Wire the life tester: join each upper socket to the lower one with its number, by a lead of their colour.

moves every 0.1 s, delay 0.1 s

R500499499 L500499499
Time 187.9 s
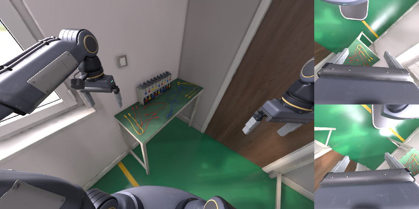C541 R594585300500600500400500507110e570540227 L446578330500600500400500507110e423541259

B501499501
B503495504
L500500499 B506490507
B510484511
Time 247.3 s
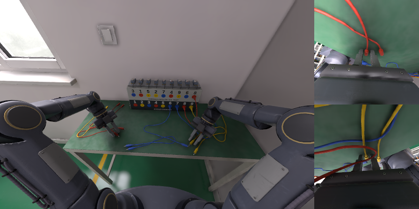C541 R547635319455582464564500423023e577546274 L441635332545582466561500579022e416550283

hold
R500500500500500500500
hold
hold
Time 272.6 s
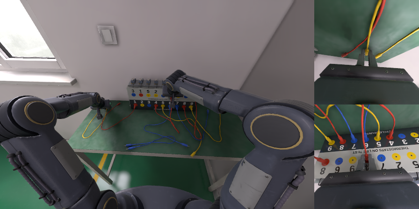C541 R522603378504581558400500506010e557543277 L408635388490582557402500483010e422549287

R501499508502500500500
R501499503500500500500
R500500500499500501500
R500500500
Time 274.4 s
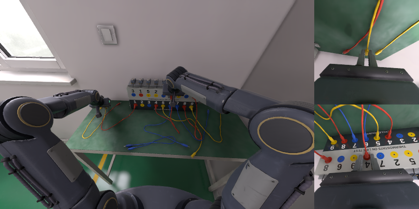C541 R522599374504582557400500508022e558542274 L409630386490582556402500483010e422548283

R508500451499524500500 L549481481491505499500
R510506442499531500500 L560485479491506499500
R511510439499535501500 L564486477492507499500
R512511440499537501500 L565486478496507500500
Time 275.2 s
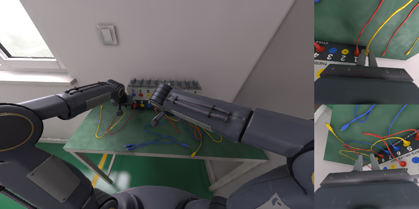C541 R529604331544584532442499582022e558538258 L456617370500588548400500500010e429542273

R511512464499538501500 L546493494509505499500
R510512470499538501500 L531502507506503499500
R510512475499538501500 L517508514503502499500
R509511479499538502500e496502510 L507506511
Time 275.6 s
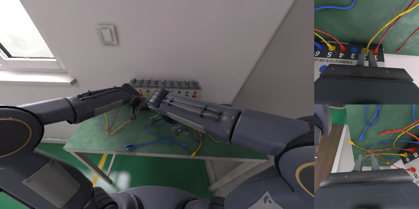C541 R533609318553585505492499600022e554538259 L473615369503582557400500506010e432541272

R508514485500534502500 L501502504
R506521492500528501500 L500500501
R504527499500520500500
R502529505
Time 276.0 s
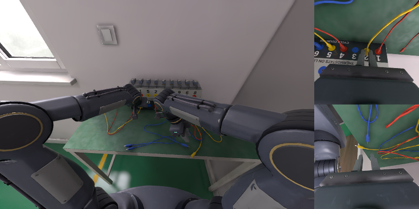C541 R536616313548586482536500593022e552538263 L474617372504582557400500506010e434541275

R500525507
R500515505
R500506502501500501500
hold
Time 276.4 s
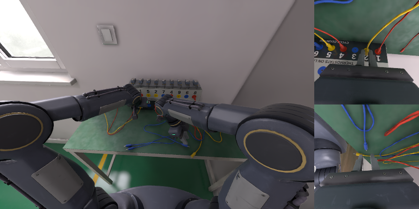C541 R537624315548585479540500592022e548540268 L474617372504582557400500506010e434541275

R500500499
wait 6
L499500499
hold
hold
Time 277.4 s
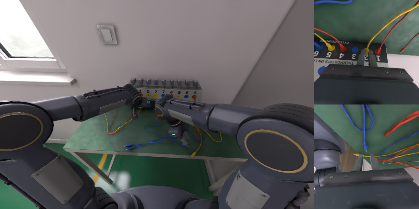C541 R536625315547586480540500591022e548540268 L474617372504582557400500507010e434541275

hold
R500502499 L501502500501500500500
R499506499 L501506502502500500500
R499513499 L501513505503500500500
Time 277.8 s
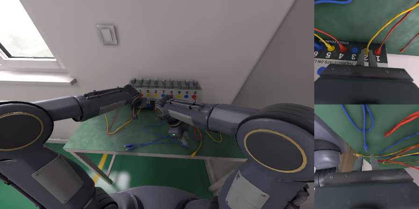C541 R536625315547586480540499592022e548540268 L473618372504582558400500506010e434541275

R499519499499501500500 L501517508504500500500
R499521499 L501516511504500500500
R499519499 L501511512
R500512498 L500504513502500500500
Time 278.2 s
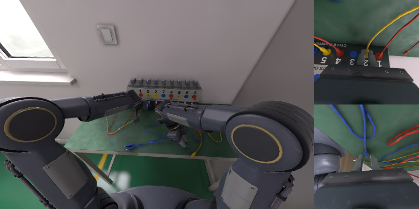C541 R536633315547586478541500591022e545541271 L474624376504579561400500507010e437542278

R500507499500500500478 L500501514502500500500
R501502499 L501499516504500500500
L502498518505500500500
L502498517505500500500e503504510
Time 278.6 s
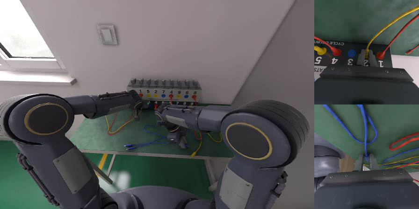C541 R536635315547586479541500591012e544542273 L474625381504577563400499506010e439543283

L501498515e501503508
L501498511503500499500
L501498506501500499500
L501498502499500500500
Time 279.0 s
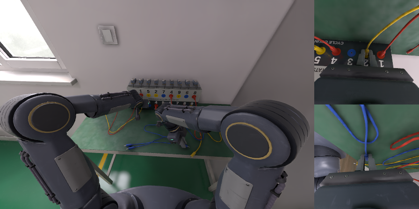C541 R536635315547585478541500591010e544542274 L474625382503577563400499506010e439544285

L501499499499500500500
R500501500501500500500
hold
hold
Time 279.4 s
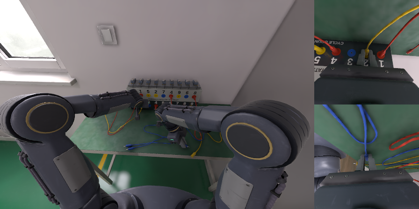C541 R536635315547585478541500591010e544542273 L474625381503578562400499506010e438544284

R501498500
R501494500
R502484501
R502474502500499500500
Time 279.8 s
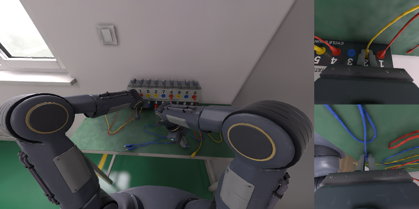C541 R536634315547586479541500591010e544541272 L474625381503578562400499506010e438544283

R504468510500492500500
R506467520500484500500 L501499499499500500512
R508470531500474500500
R509475536500468500500 L501498499
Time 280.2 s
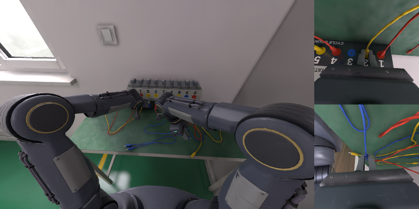C541 R538621321549586486527500596010e548540269 L474625381503579562400499506012e438544284

R509478539501465499500 L500497498
R508478538501464500500 L500494495
R507477537501463500500 L499486488501499500500
R506477533500463500500 L499479481500496500500
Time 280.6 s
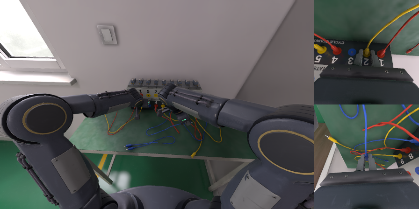C541 R541612337550586511478500598010e552540267 L474624380503579562400499506022e438543283

R506477531500463500500 L499482473500487500500
R505477529501463500500 L500491467499477500500
R505477526501463500500 L500496461499469500500
R504477523500462500500 L499498457499464500500
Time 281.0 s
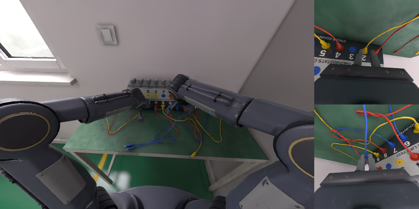C541 R543603349538586535433500574010e560539264 L473618369490579560401500484022e438541275

R503478519500462500500 L499500455499462500500
R502478517500463500500 L499501454499461500500
R502480515500468500500 L500501454499461499500
R502485515500472500500 L501501453499461499500
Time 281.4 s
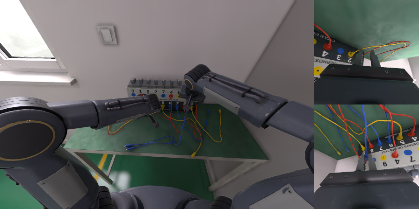C541 R544594358516586549405500531010e568539259 L473618351462580547423500436022e444539273

R501495518500480500500 L502501452499461499500
R501504520501489500500 L502502451499461499500
R500507516500495500500 L503502450499461499500
R500504508 L503502452499462499500
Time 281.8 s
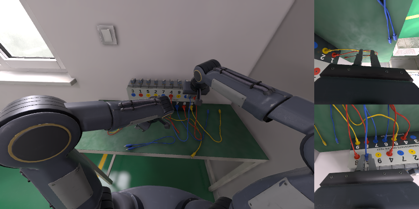C541 R545593365503586551400500507010e570540261 L473618332445581520467501406022e452539273

L503502454499464499500
L502504460499469499500
L499512471499478499500
L494519482500487499500
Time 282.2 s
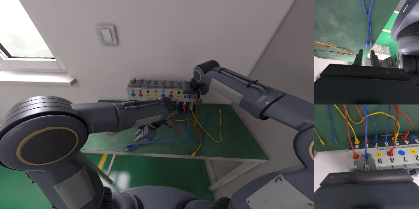C541 R545594367503586551400500506010e569540263 L474620315443582493513500401022e455539272

L493517491500494500500
L496509496
L499504499
hold
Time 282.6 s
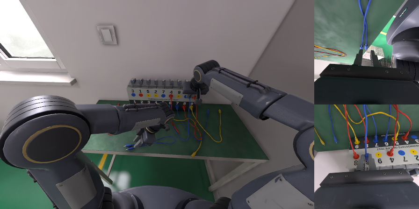C541 R545594367503586551400500506010e569540263 L472626312443582488521500402022e455539273

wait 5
L499500499
hold
hold
hold
R499503501 L498505498500500499500
R499507503 L496510496
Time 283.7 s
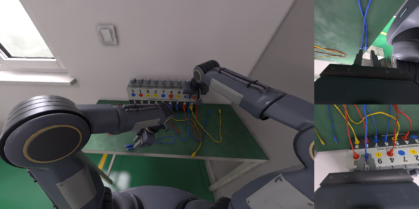C541 R545594367503586551400500506010e569540263 L472626312443582488520500402022e455539273

R499515505 L495515495
R500519507 L495515495
R500519510501500500500 L497514497
R500513512 L499511498
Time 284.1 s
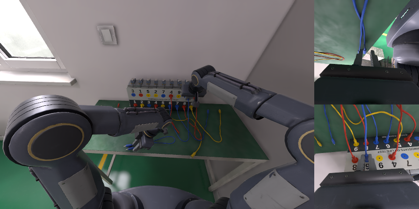C541 R545600370503586551400500506010e569541265 L470632310444582488520500402022e456539273

R500507513 L500506499
R500502514502500500500 L499503501
R500499516504500499500 L498501505
R501499518505500499500 L496501508
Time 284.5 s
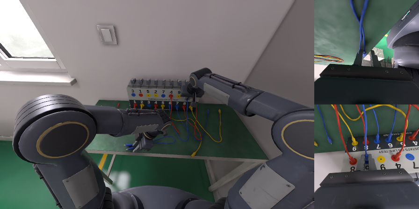C541 R545603375503585552400500506010e567542270 L470634311444582488521500402022e457540275

R501498519505500500500 L495501506
R501498517 L494501500
R501498513504500500500 L492501496
R500499509503500500500 L491501495
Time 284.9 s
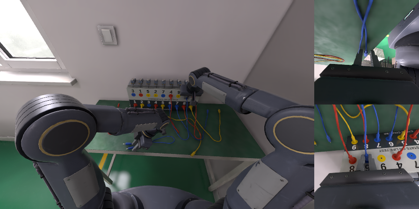C541 R545603377503585552400500506010e566543273 L469634312444582489520500402022e457540276

R500499504501500500500 L492502497
R499499502500500500500 L494503499
R499499501
L496503500500500500478
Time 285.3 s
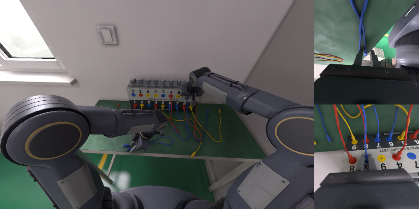C541 R545603376503586551400500506010e566542272 L467635310444582489520500402022e454539274

hold
hold
hold
hold
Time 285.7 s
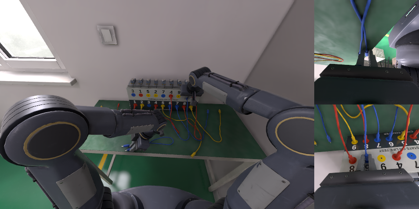C541 R546603376503586551400500506010e566542272 L466635311444582489520500402011e454539274

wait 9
R499499501500500500512
hold
hold
hold
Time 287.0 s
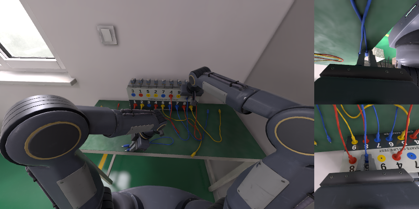C541 R546603376503586551400500506010e566542272 L466635311444582489520500402010e454539274

hold
hold
R499498498 L499500499
R499496497 L499498499500501500500
R499490492500499500500 L501491500500502500500
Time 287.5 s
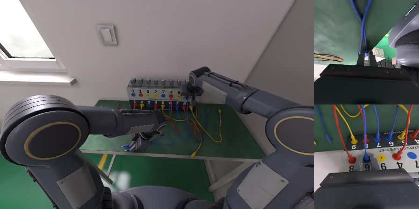C541 R546603376503586551400500506022e566542272 L466635310444582489520500402010e454539273

R499481485500498500500 L504481501500503500500
R499481481501491500500 L507470502500504500500
R498490479501481500500 L509461503500506500500
R499500479501472500500 L510456505500509500500
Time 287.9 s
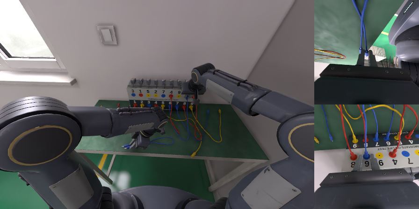C541 R545598372501586552400500501022e569541267 L468628311444582491516500401010e452539271

R499505478500466500500 L511455509500513500500
R499507477500462501500 L511463516500518501500
R498508477500462501500 L509479524500523501500
R499508476501462501500 L508492529500527501500
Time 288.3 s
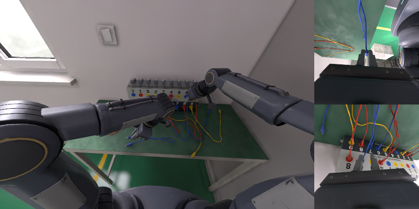C541 R545599363478585547409500458022e576542259 L472611315443582501499500400010e448538267

R499508474501461500500 L508496532500529500500
R500509471501461500500 L509496532500530500500
R501510469501461501500 L509496532500531499500
R502511468501461501500 L509498533501531499500
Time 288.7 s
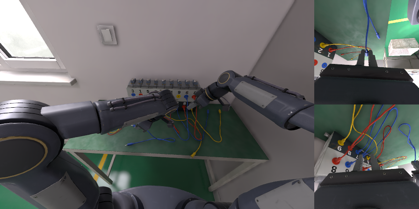C541 R545603353456585530444500417022e579542258 L476608328447582522460499408010e447538268

R503511466500461501500 L508500534501533500500
R504512463500460501500 L508503536501535500500
R505513460500461501500 L508506536500537500500
R507515455500461501500 L508507536500538500500
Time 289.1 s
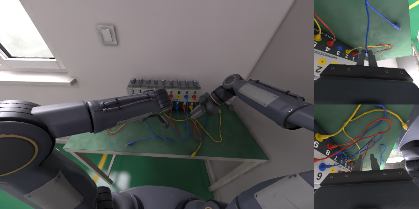C541 R546607339445584503494499400022e581544261 L479608342463582543424500435010e443538268

R508517451500463501500 L507507535500537500500
R509520448499467501500 L507507533501535499500
R509523447499471501500 L507507532501532499500
R505524457499479501500 L506509529500524499500
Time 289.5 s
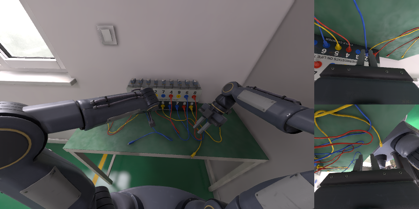C541 R549615320450583475544500410022e583544260 L483612356489582556402499482010e438539269

R499524471500487500500 L505511528500515500500
R496521484500494500500 L503511522500507500500
R497513492 L501507513
R499505497 L500503504
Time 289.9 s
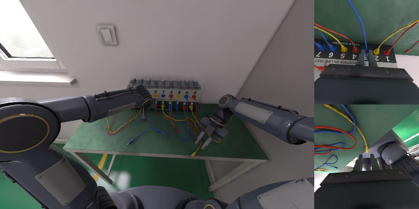C541 R549624307455582464563500422022e583544257 L485616368503582557400499506010e439541276

R499501499 L499500501
hold
hold
hold
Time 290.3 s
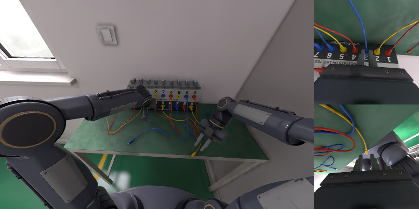C541 R549626307455582464563500422022e583544257 L485617369503582557400500506010e439541277

hold
R498502498 L500503500
R497506497500499500500 L500507502
R493512494 L500513506500501499500
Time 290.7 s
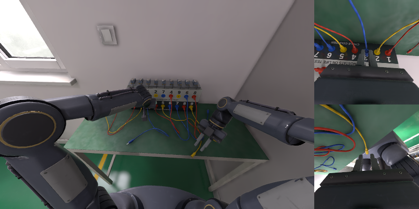C541 R549626306455582464563500422022e583544257 L485617369503582557400500506010e440541277

R491516493500498500500 L500517509
R490517492 L500516511
R492514493 L500511512
R494509494 L501505513501500500500
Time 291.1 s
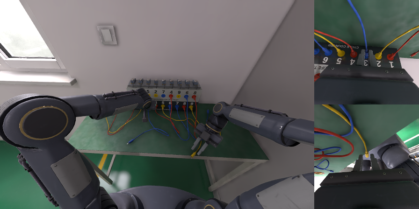C541 R546632304456582463564500423022e583544259 L485623373504582557400501507010e442542281

R497505496501500500478 L501501513502500500500
R498503499 L502498520505500499500
L502497526507501499500
R500500501 L502495528508501499500
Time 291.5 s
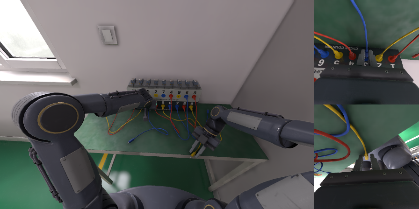C541 R544635303456582463564500423022e583544261 L485626376503583556400500506011e444543286

L501497519506501499500
L501498510504501499500
L501498502501501500500
L500499497499500500500
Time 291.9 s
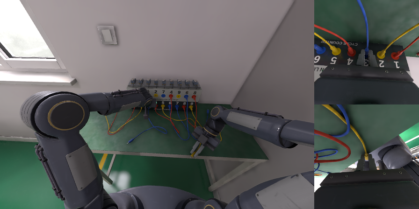C541 R544635303456582463564500423010e583544260 L486625381504580559400500506010e445544287

L500499494498500500500
L500499493
hold
hold
